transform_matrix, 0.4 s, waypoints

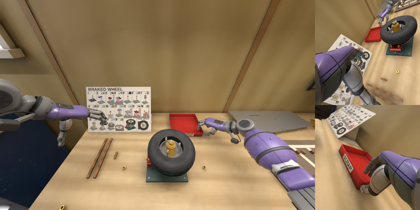R 609 -285 868, 27 26 -93, 67 65 37, 33, tips 15 23 124, 24 71 125, 6 71 125, -10 40 66. L 422 265 1067, 0 0 -100, -71 71 0, 96, tips 15 26 115, 22 -118 116, 4 -119 117, -12 -120 113. Base. Head 0 34. Camera 158 0 1373, 83 0 -56, 0 -100 0
right matrix: -0.698 0.665 0.265 0.609 0.716 0.648 0.260 -0.285 0.001 0.371 -0.928 0.868; gripper: 0.033; thumb: 0.015 0.023 0.124; index: 0.024 0.071 0.125; middle: 0.006 0.071 0.125; ring: -0.010 0.040 0.066
left matrix: -0.707 -0.707 -0.001 0.422 -0.707 0.707 -0.004 0.265 0.003 -0.002 -1.000 1.067; gripper: 0.096; thumb: 0.015 0.026 0.115; index: 0.022 -0.118 0.116; middle: 0.004 -0.119 0.117; ring: -0.012 -0.120 0.113
base: 0.000 0.000 0.000
head: -0.002 0.599

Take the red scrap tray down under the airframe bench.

right matrix: -0.699 0.665 0.265 0.609 0.715 0.648 0.261 -0.284 0.002 0.372 -0.928 0.846; middle: 0.006 0.072 0.125; ring: -0.010 0.040 0.067
left matrix: -0.708 -0.707 -0.001 0.423 -0.707 0.708 -0.004 0.265 0.003 -0.002 -1.000 1.067; thumb: 0.014 0.027 0.115; index: 0.022 -0.118 0.115
